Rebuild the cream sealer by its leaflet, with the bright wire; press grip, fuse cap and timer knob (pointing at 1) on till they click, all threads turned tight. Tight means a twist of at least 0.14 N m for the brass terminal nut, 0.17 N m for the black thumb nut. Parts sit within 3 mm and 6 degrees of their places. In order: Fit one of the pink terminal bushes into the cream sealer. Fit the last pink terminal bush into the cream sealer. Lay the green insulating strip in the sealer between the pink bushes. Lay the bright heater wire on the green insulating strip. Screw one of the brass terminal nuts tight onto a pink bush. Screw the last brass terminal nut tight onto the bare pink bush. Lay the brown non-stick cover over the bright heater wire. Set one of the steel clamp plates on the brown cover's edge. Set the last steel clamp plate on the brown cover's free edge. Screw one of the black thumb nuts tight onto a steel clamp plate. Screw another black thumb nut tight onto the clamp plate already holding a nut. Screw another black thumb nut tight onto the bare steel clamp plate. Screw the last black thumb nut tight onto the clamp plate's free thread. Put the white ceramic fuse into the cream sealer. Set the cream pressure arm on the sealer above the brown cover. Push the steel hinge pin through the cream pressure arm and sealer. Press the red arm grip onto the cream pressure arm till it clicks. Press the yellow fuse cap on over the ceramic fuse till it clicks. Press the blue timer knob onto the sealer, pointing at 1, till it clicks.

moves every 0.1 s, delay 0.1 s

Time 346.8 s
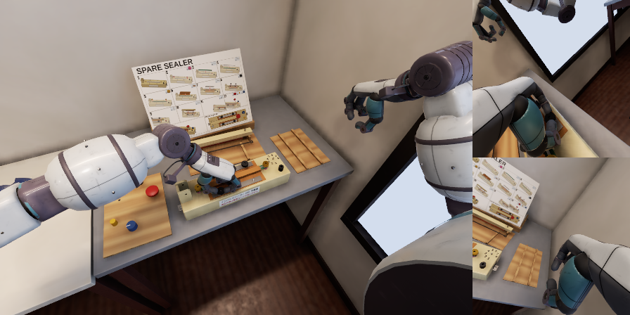C549 R589609371500600501484499599010t524537633i526580636m509555592e633630270 L489658346501600501400501492007t526462633i528424635m509444578e378594273 E476548

Li498499500
Li499499500
Lt500500499
Lt500502499i499498499
Lt499507500i499492499m500501504
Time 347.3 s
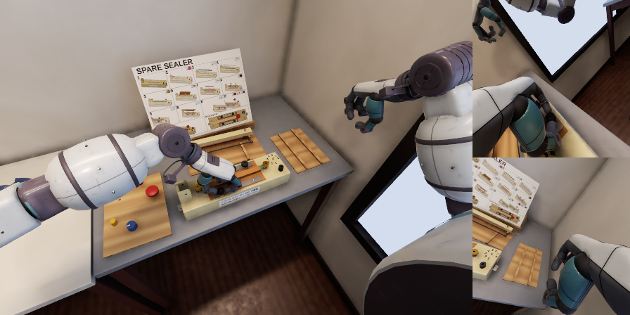C549 R589610371500600501484499599010t524537633i526580636m509555592e633630270 L489657346501600501400501493011t527464633i526422636m509444578e378594273 E476548

Lt498508501i499490499m500502508
Lt498505500i499494500m500502509
Lt499500500i500499500m500501509
Lt498499500m500499506
Lm499499504
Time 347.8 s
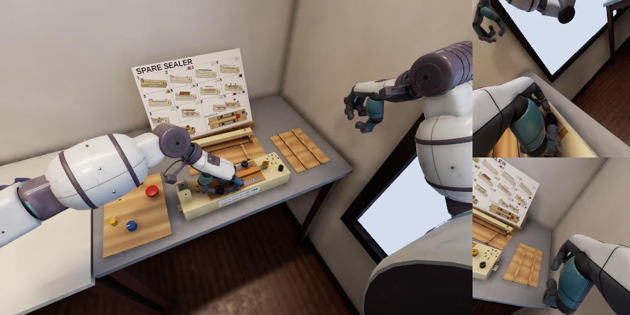C549 R589610371500600501484499599010t524537633i526580636m509555592e632630270 L489657346501600501400501492020t525471633i525413635m509447588e378594273 E476548

hold
Lm500500501
Lm500500501
L500499501
L500493501
L500485500
L499475500e495485503
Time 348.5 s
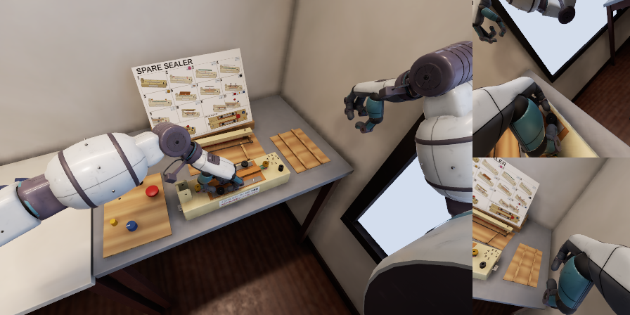C549 R589610371500600501484499599010t524537633i526580636m509555592e633630270 L489656346501600501400501492019t524470633i525414635m508446593e379594273 E476548

L499469500e494482504
L496460501500499500500e491479503
L490459502500496500500e488479499
L474470506500490500500
L460487509499484500500
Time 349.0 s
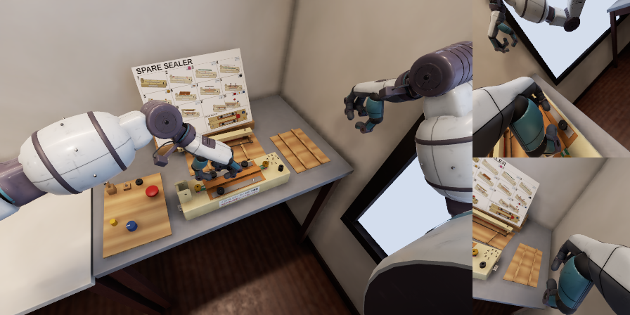C549 R589610371500600501484499599010t524537633i526580636m509555592e632630270 L486638347501600502401501489020t524470633i525414635m508446593e374585274 E476548

L453504510499481500500
L455510510500480500500
L459512509500480500500
L463513508500480500500e482499476
L465511509500480500500
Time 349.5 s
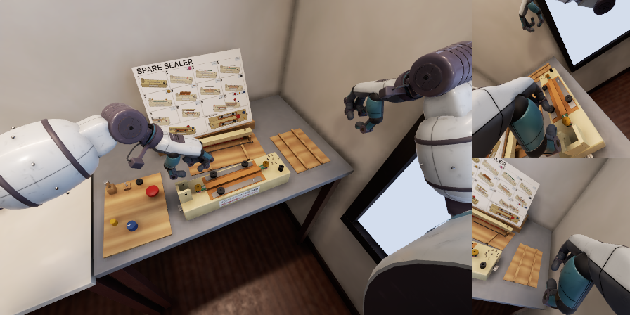C549 R589610371500600501484499599010t524537633i526580636m509555592e633630270 L465640351501600500410501457020t524470633i525414635m508446593e364583262 E476548

L465511508500480501500
L464510508500480501500
L465511508500480501500
L465511508500480500500
L465512508500480501500
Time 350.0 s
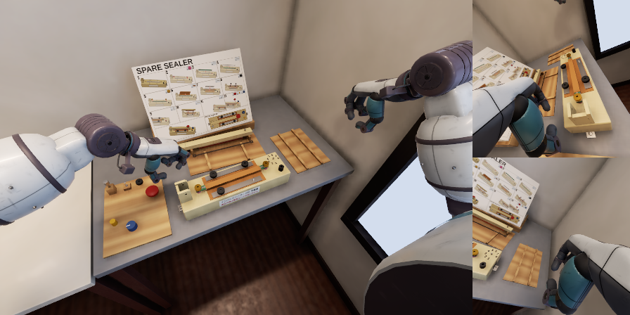C549 R589609371500600501484499599010t524537633i526580636m509555592e633630270 L447645356501600500430500428020t524470633i525414635m508446593e357583251 E476548

L464511508501480501500
L464511508501480501500
L462513508500480501500e495502485
L460513509500481501500
L459512510500482501500
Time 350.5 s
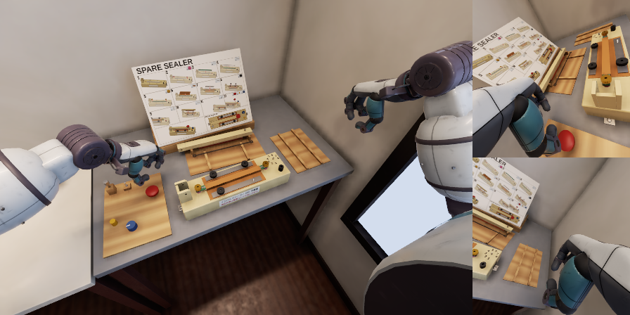C549 R589609371500600501484499599010t524537633i526580636m509555592e633630270 L428652360500600500459500409020t524470633i525414635m508446593e353586243 E476548

L460515509500483500500
L465513508500487500500t501500500
L471513507501492501500
L481512504501496501500
L489512502
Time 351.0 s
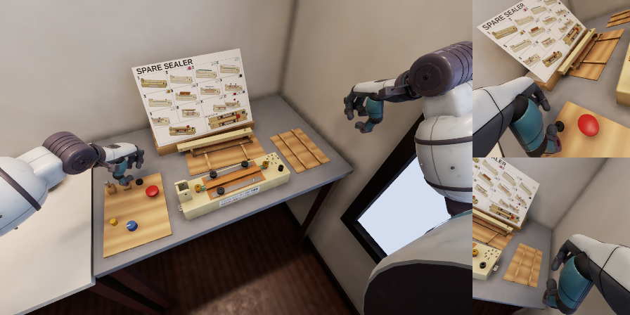C549 R589610371500600501484499599010t524537633i526580636m509555592e633630270 L411658365500600500480500402019t524470633i525414635m508446593e352588238 E476548

L496507501
hold
hold
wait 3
L500500501
hold
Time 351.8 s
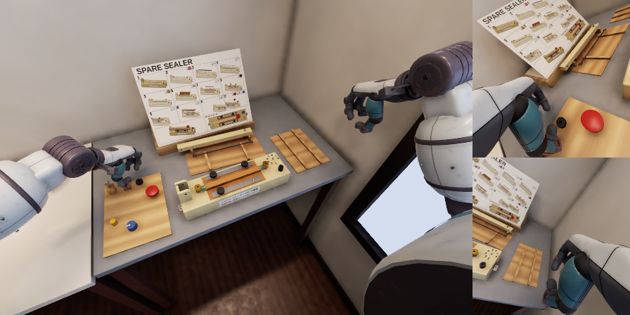C549 R589610371500600501484499599010t524537633i526580636m509555592e632630270 L409661365500600500481500402019t524470633i525414635m508446593e353589238 E476548

hold
hold
L504505499
L507511498
L507517498499500500500e503505503
L504518499
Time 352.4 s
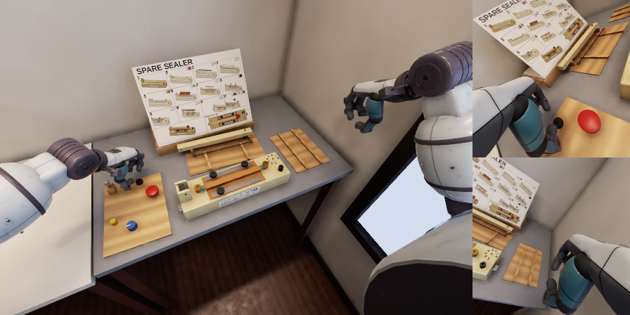C549 R589610371500600501484499599010t524537633i526580636m509555592e632630270 L411663365500600500481500402019t525470633i525414635m508446593e353591238 E476548

L502516500
L501515499
L499510500
L500508500
hold
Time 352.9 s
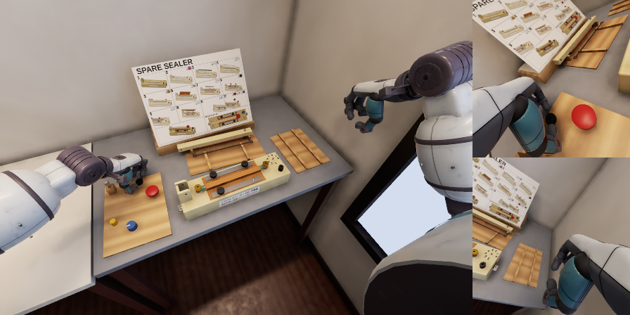C549 R589610371500600501484499599010t524537633i526580636m509555592e633630270 L412670364500600499481499402019t525470633i525414635m508446593e355593239 E476548

hold
L500500500
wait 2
Lt499497500i500503500
Lt499495500i500504500
Li501504500
Lt500497500i500504500
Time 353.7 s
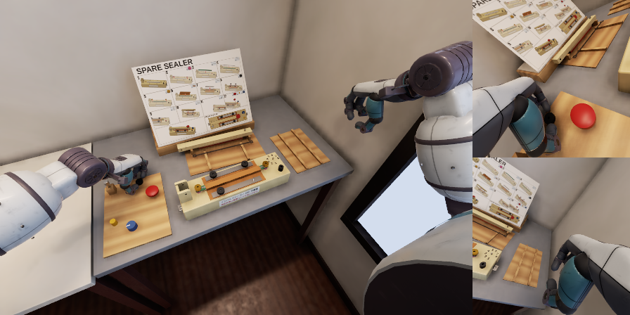C549 R589610371500600501484499599010t524537633i526580636m509555592e633630270 L412671364500600499481499402016t524467633i526416635m508446593e355594239 E476548

Li500504500
Lt500499500i500504500
Lt500498500i500504500
Lt501502500i500500501
Lt501500499i500501499m500500499
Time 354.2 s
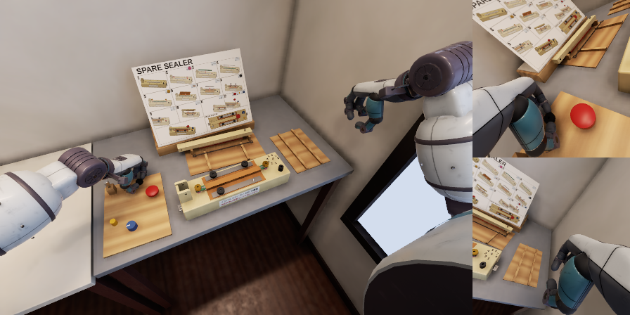C549 R589610371500600501484499599010t524537633i526580636m509555592e633630270 L412671364500600499481499402010t524464633i526422635m508446593e355594239 E476548

Lt501497498i501503498m500501496
L500497500t500497499
L500492500t500496499i500504499m500500496
L504486501500501500500m500500496
L510483502m500500496
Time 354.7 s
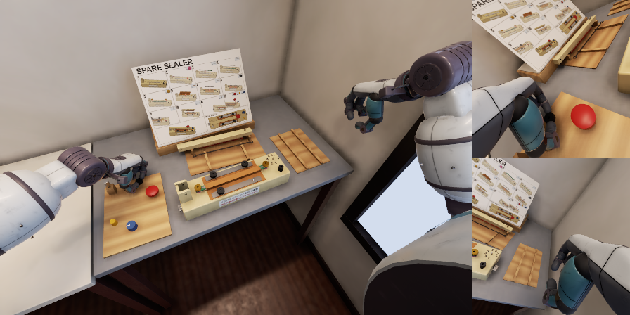C549 R589610371500600501484499599010t524537633i526580636m509555592e633630270 L412670364500600499481499402009t524464633i527423634m508446589e355593239 E476548

L520482504500503500500m500500496
L530483506500506500500t500496499m501500496e504495515
L539485508500509500500i501504499m501500496e507496521
L546487508500511500500e511497525
L552488509500514500500m500499497e514499528
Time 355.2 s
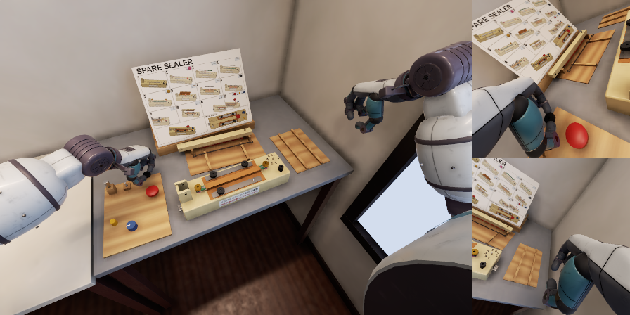C549 R589609371500600501484499599010t524537633i526580636m509555592e633630270 L423662366500600500473500404009t524463633i526423635m509446582e356591244 E476548

L555489510500516500500e517498531
L556491509500517499500e519499533
L557489508501518499500e520497532
L557489505501519500500e520497531
L557489502500519500500e522497531
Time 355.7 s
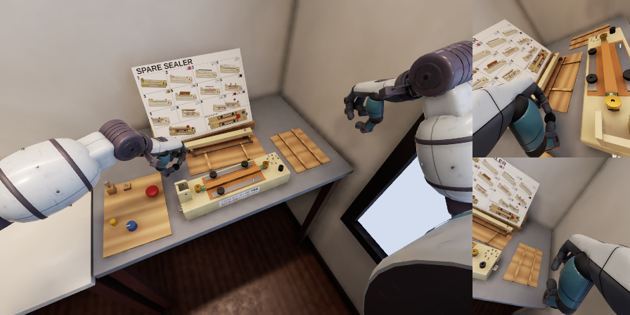C549 R589610371501600501484500599010t524537633i526580636m509555592e633630270 L450656370500600500448500414009t524463633i527423635m509445579e365590260 E476548

L557490498500519499500e522498529
L557489495500519499500e522497527
L556489491501518499500e523498526
L556489488500517500500e523499525
L556490486500517500500e525499524
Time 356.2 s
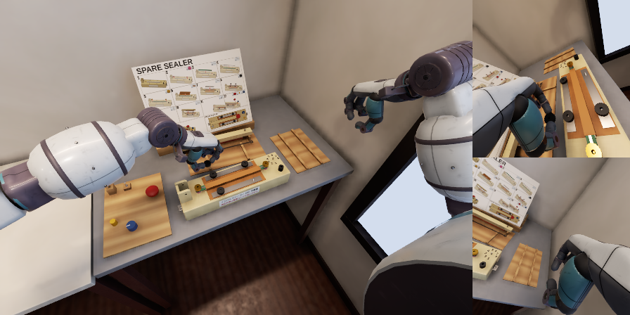C549 R589610371501600501484500599010t524537633i526580636m509555592e633630270 L479651369500600501423501436009t524463633i527423635m509445579e376589274 E476548

L555490486500516499500e526499524
L552491487500514499500
L547496488500511500500
L541501489500508500500
L532507492
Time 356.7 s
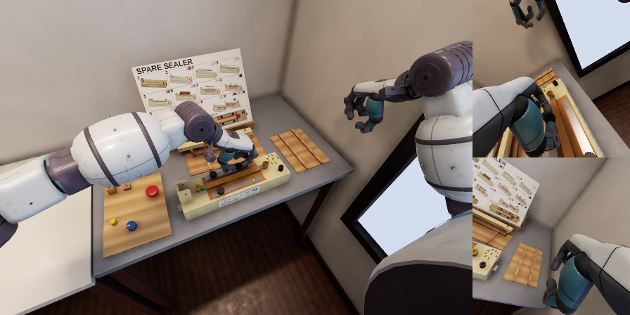C549 R589610371501600501484500599010t524537633i526580636m509555592e633630270 L503647363500600502410501456009t524463633i527423635m509445579e389589286 E476548

L521512494500502499500
L509514497
L501511500
L500507500t502496499m500499499
hold
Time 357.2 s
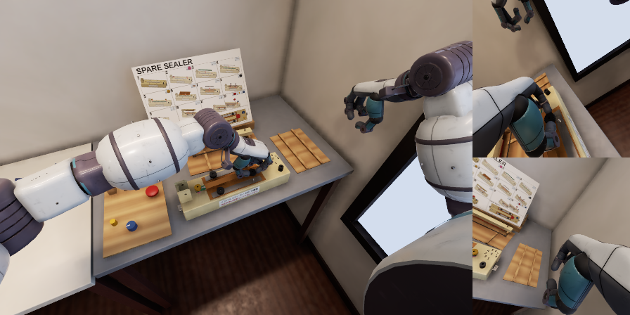C549 R589610371500600501484499599010t524537633i526580636m509555592e633630270 L515652359501600502408501461009t524463633i527423635m509445579e396592288 E476548

hold
hold
hold
L500500498499499501500
L501501497
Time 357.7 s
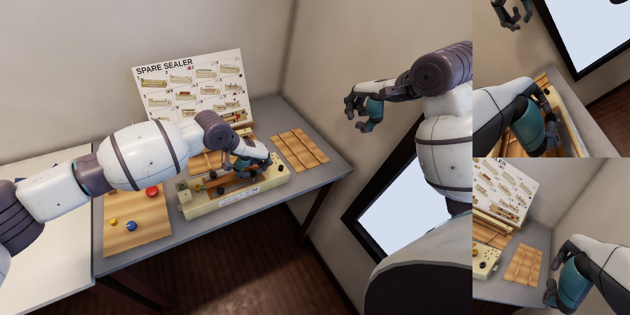C549 R589610371500600501484499599010t524537633i526580636m509555592e633630270 L515652359501600502408502461010t525464633i527423635m509444578e396593288 E476548

L503501495
L503502495
L502503496
L500503499
L500503500
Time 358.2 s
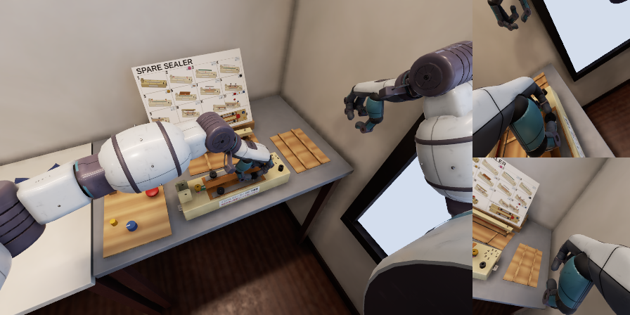C549 R589610371500600501484499599010t524537633i526580636m509555592e633630270 L516653357500600501408500460010t525464633i527423635m509444578e396593288 E476548

L500503500
L500503500e500498501
L500503500
L500503501
L500504500
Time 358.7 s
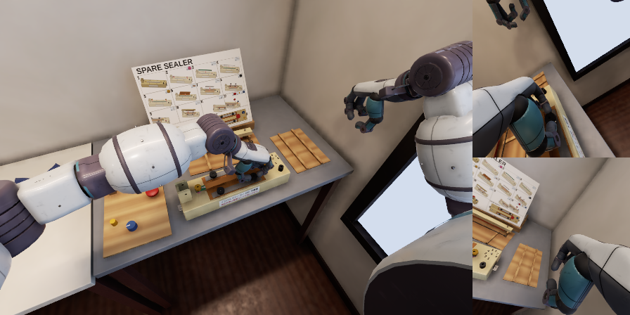C549 R589609371500600501484499599010t524537633i526580636m509555592e633630270 L516655357500600501408500460010t525464633i527423635m509444578e396593288 E476548

L500503500
L500502500
L500502500
L500502500
L500502500
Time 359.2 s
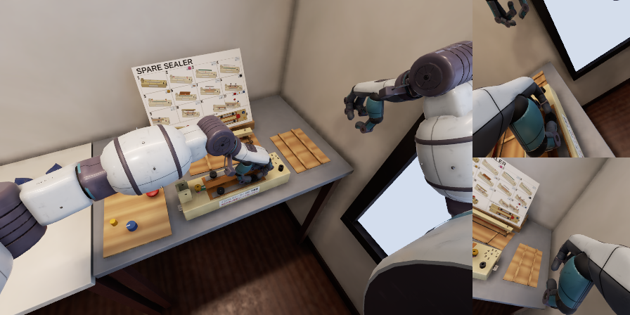C549 R589610371500600501484499599010t524537633i526580636m509555592e633630270 L516656357500600501408500460010t525464633i527423635m509444578e396594288 E476548

L500503500
hold
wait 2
L498501504t500498499i500502499
L496501507t500499500i500501500
L489500508500500499500t500501500i500499500
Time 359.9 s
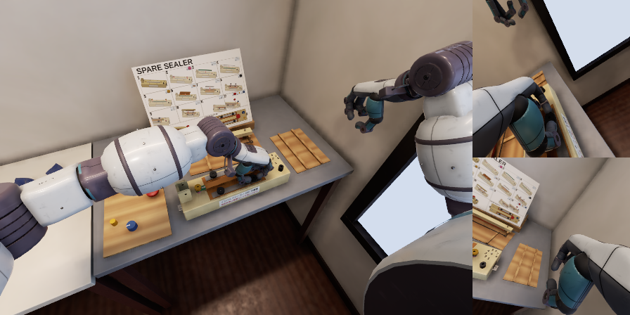C549 R589610371500600501484499599010t524537633i526580636m509555592e633630270 L516657358500600501408500461010t526463633i527423635m509444578e397594288 E476548

L485500504
L493501486t500502500i500499500
L508501471t500502500i500500499
L522502476t500502500i501503498e506503503
L525502496t500501500i502507497
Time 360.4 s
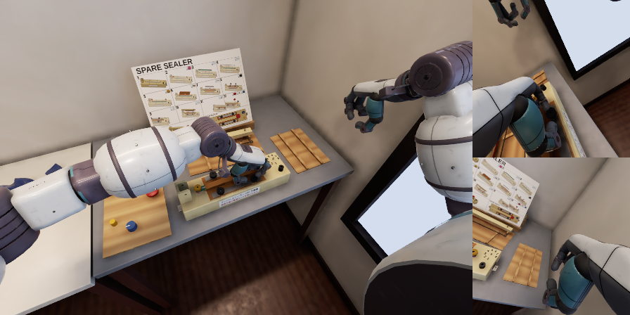C549 R589610371500600500484500599010t524537633i526580636m509555592e633630269 L514656355501600501408502460016t526465633i525413638m509444578e394595285 E476548

L512498522t499500500i500500499m500501504
L494500533499500500500m500502508
L477501523m500502509
L472502507t489496499m500500506
L488504482t493496498
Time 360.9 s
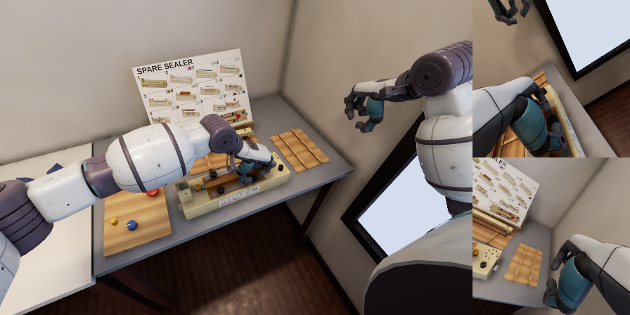C548 R589609371500600501484499599010t524537633i526580636m509555592e632630271 L518656360500600501408501460018t534470635i526419635m509446584e398594289 E476548

L507501468t499499500i500499501m500499503e490502492
L523500476i500502500
L526500495i501506499
L512499522m499500502
L493500534
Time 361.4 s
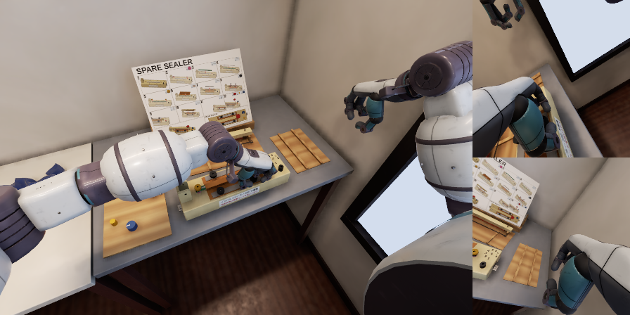C549 R589609371500600501484499599010t524537633i526580636m509555592e633630270 L519657354501600501408501460014t524466633i526417635m509445590e397596288 E476548

L476501524
L473501506t493494498m500500501
L489503480t496496498e483499488
L508500467t499499499e490501492
L523499476t499500500
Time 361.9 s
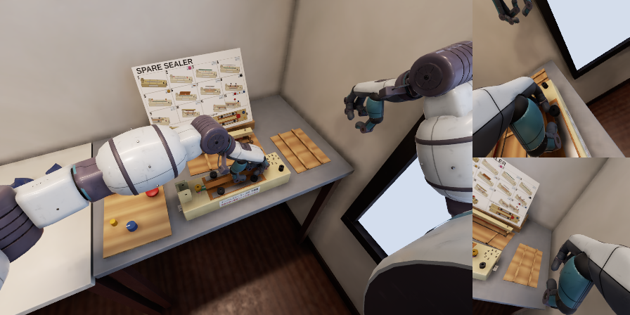C549 R589610371500600500484500599010t524537633i526580636m509555592e633630269 L513657358501600501408501460014t525465633i525416636m508446592e394595285 E476548

L526501496
L512499523
L493501534
L476501524
L472502507t493495499
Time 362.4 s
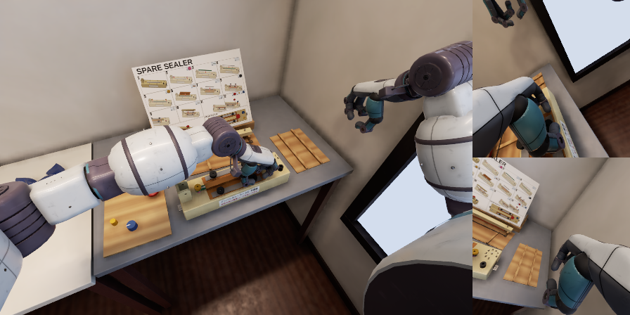C549 R589609371500600501484499599010t524537633i526580636m509555592e632630270 L519656359500600500408500460018t533470635i526418635m508446592e399595290 E476548

L489504481t496496498e482500489
L507501467t499499500
L523499476t499500500
L526500496i501506498
L512498523
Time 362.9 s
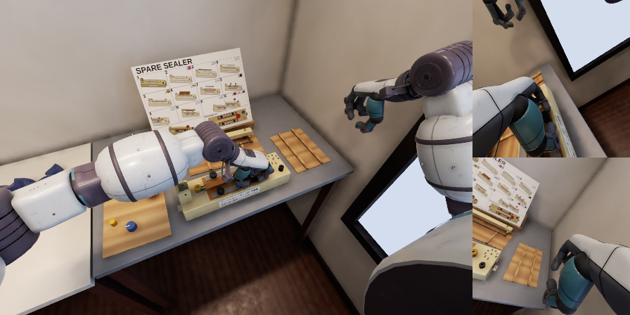C549 R589609371500600500484500599010t524537633i526580636m509555592e633630270 L517657352501600500408501460014t524465633i526417636m508446592e394595286 E476548

L493501534
L476501524e493493499
L473502506t493493498
L488502479t497496498
L507501466
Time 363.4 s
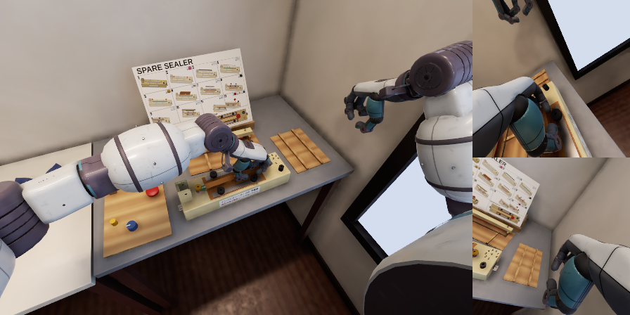C549 R589609371500600501484499599010t524537633i526580636m509555592e633630270 L514657361501600500408501460014t525466633i526418635m508446592e396594287 E476548

L523500476t499500500i500502500
L526501497t500501500i501507498
L512498523i500502499
L493500534t501501500i500500499e510492510
L476501524t498498500i500499500e493492500
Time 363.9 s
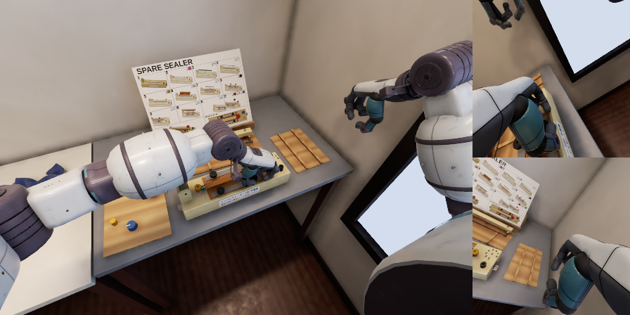C548 R589609371500600501484499599010t524537633i526580636m509555592e633630270 L520657355501600501408501460014t524466633i526418635m508446592e399596289 E476548

L473502507t493495499
L489505480t495496499
L508500468t499499499
L523499476t499500500
L526500496i501507498
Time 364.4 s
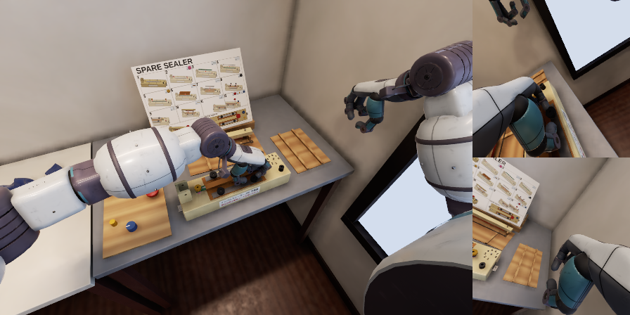C549 R589610371500600500484500599010t524537633i526580636m509555592e633629269 L513657356501600501408501460016t524465633i525412636m508446592e394595285 E476548

L512498523i500502500
L493500535e510492510
L476501524e493492499
L472502506t493494498e483495491
L489503479t496496498
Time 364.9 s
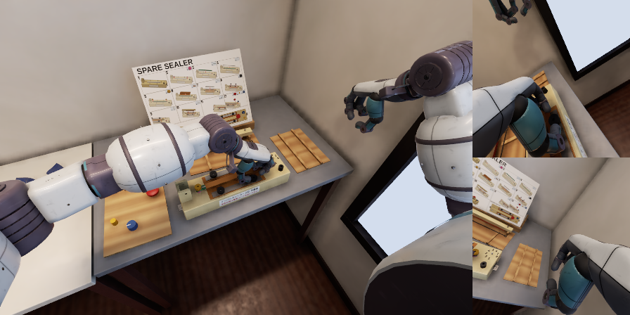C549 R589609371500600501484499599010t524537633i526580636m509555592e633630270 L516656362501600501408501460017t527469635i526418635m508446592e398594289 E476548

L507500467t498499499
L523500476t499500500
L526501497i501507497
L512499523i501502499
L494500534
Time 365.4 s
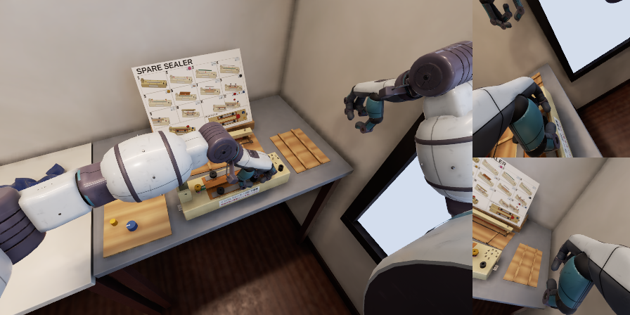C548 R589609371500600501484499599010t524537633i526580636m509555592e633630271 L519657354501600501408501460013t524465633i526418635m508446592e397596288 E476548

L484500523i500499501
L487501507t493494498e492495498
L495502495t495495497e493497497
Lt499499500
hold
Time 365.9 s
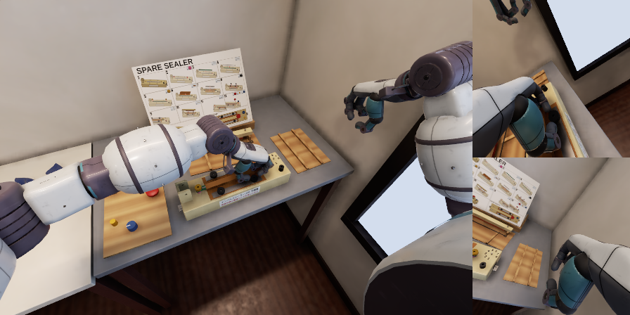C549 R589610371500600500484500599010t524537633i526580636m509555592e633630269 L516657359501600500408501460013t524465633i526418636m508446592e397594287 E476548

L500500499
Lt501501500
hold
hold
L500500500
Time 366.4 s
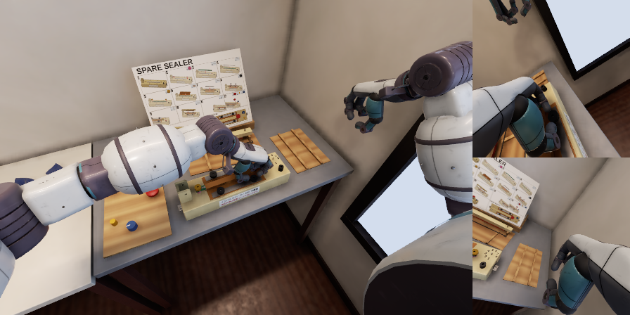C549 R589610371500600501484499599010t524537633i526580636m509555592e633630270 L516657359501600500408501460014t524466633i526418636m508446592e397595288 E476548

hold
hold
hold
L492501502
L487501500
L495500486
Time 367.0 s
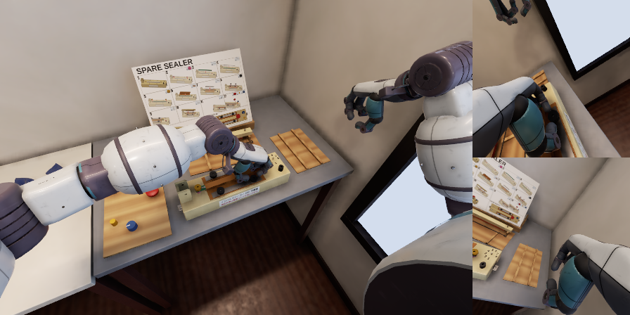C549 R589610371500600501484499599010t524537633i526580636m509555592e632630270 L515657360501600500408501461014t524466633i526418636m508445592e396594288 E476548

L510500471
L522501478
L524501497i501506498
L511498523e517495514
L493500534i500501500e509492511
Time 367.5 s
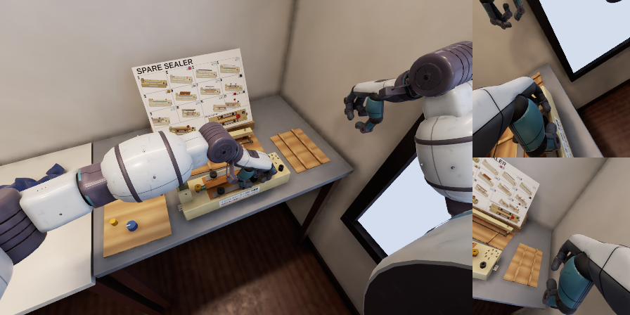C549 R589610371500600501484500599010t524537633i526580636m509555592e633630270 L518657353501600501408501460015t524466633i526417636m508445592e397597287 E476548

L478500524501500500500e494493500
L476501505t493493497
L490502480
L507501467t498499500
L522501476i500501499
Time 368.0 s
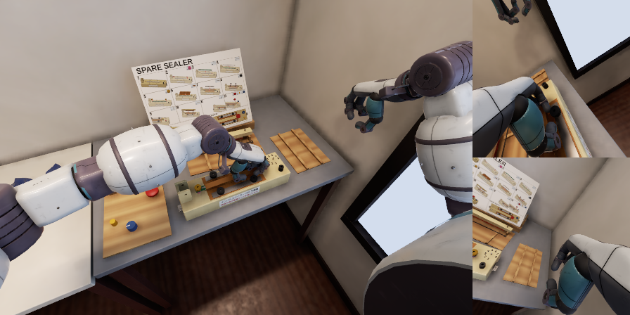C549 R589610371500600501484500599010t524537633i526580636m509555592e633630269 L513657359501600501408501460014t524465633i525417636m508445592e395594286 E476548

L523501496t500501501i501505498
L510499523
L492500534e509492510
L478500524e495492501
L477500506t494493497
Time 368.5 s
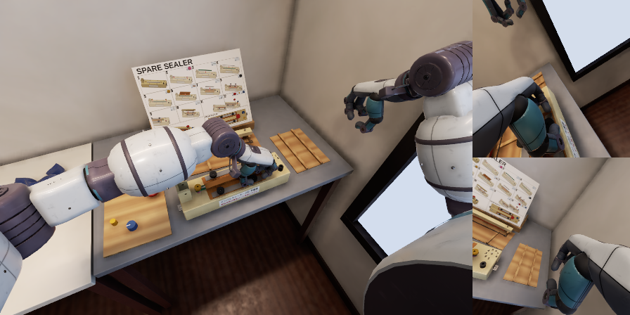C549 R589609371500600501484499599010t524537633i526580636m509555592e632630270 L519657357500600501408501461018t529471635i526418635m508445592e399595289 E476548

L492503479
L507501468
L521500476t500501500
L521501496
L509500522
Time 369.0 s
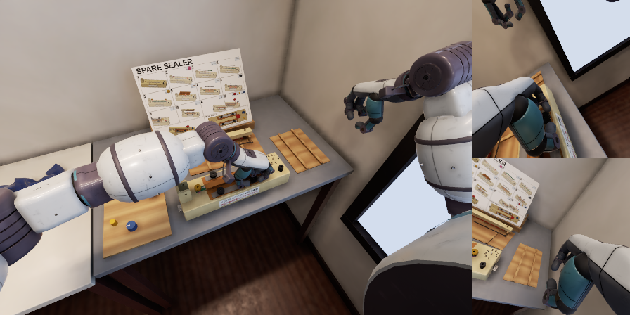C549 R589610371500600501484499599010t524537633i526580636m509555592e633630270 L517657353501600501408501460013t524465633i526417635m508445592e395596286 E476548

L492500534e509492510
L479499524e495492502
L478500507e487495494
L493503480t497498499
L508500469
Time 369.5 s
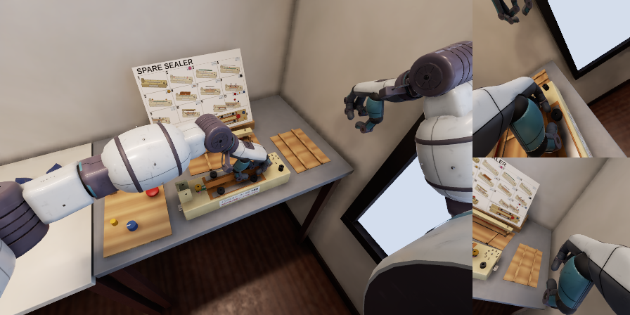C549 R589610371500600501484500599010t524537633i526580636m509555592e633630270 L514657361501600501408501461013t525466633i526418635m508445592e397594287 E476548

L520500476
L521501496t501500500
L508499521
L491500534
L479500524t498498500e495493501
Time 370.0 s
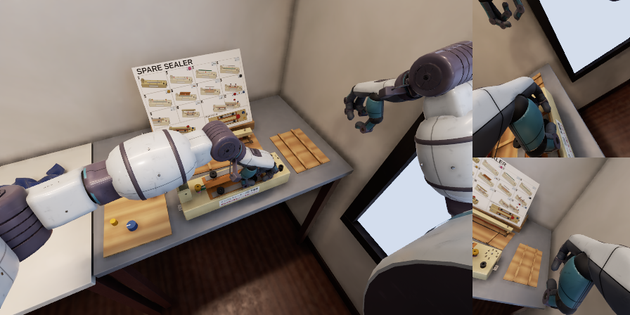C549 R589609371500600501484499599010t524537633i526580636m509555592e633630270 L520657355501600501408501461014t524466633i526418635m508445592e398596289 E476548

L479500506t493494498
L493502480t498498499
L508501468t498500500
L520500476t500501500
L520501496
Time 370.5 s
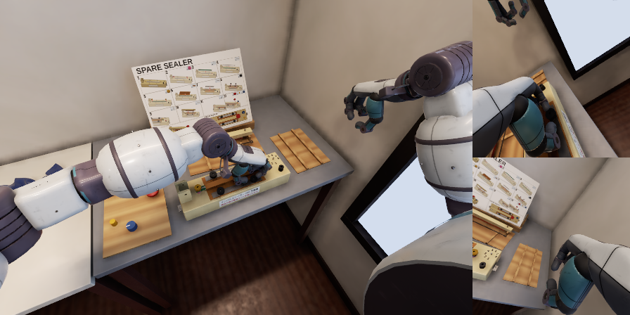C549 R589610371500600501484500599010t524537633i526580636m509555592e633630269 L515657355501600501408501460015t524465633i525415636m508445592e395595285 E476548

L507499522
L491500533e508492510
L480500524
L480500507t493496498
L494502480
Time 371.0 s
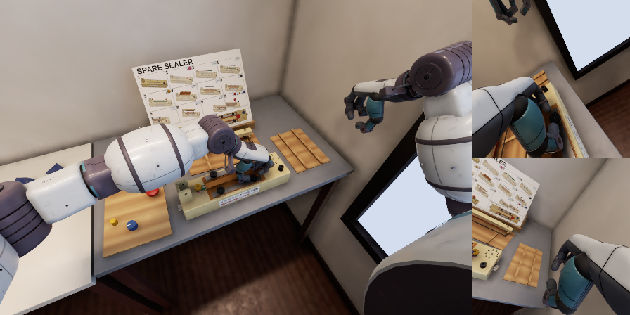C549 R589609371500600501484499599010t524537633i526580636m509555592e633630270 L517657361500600501408501460016t528469635i526418635m508445592e398594289 E476548

L508500468
L519500476
L519501496t501500500
L507500522e515495512
L493501532499499500500e509492510
